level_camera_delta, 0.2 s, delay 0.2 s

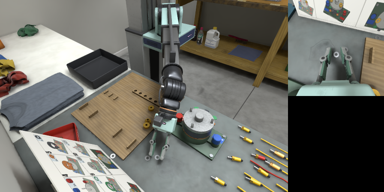R 12 548 297, -29 70 -66, -91 0 41, 27. Camera 581, -4 68 74, 100 6 0

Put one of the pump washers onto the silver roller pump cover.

R501515501492496504500
